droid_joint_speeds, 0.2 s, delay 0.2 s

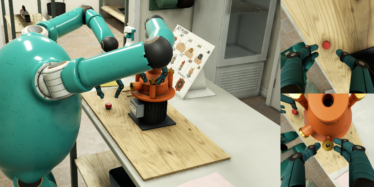R joints 116 67 -82 113 112 -78 98, 418 -114 235, 9 16 -98, 88 -47 0, 34, tips 0 -26 146, 12 24 147, -12 25 147. L joints 100 59 -84 131 -87 78 67, 324 115 84, 0 1 -100, 90 -43 -1, 46, tips 0 32 145, 12 -31 147, -12 -31 147. Torso joints 474. Base. Camera -228 -1359 813, 39 82 -42, 91 -42 4

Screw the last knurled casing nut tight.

[-0.09, -0.03, 0.13, -0.03, -0.04, -0.08, -2.03, 0.73, 0.000, 0.000, 0.000, 0.000, 0.000, 0.000, 0.000, 0.000, 0.000, 0.00, 0.01, 0.00, 0.01, 0.00, 0.00, 0.00, 0.63, 0.000, 0.000, 0.000, 0.000, 0.000, 0.000, 0.000, 0.000, 0.000, 0.000, 0.000, 0.000, 0.00]
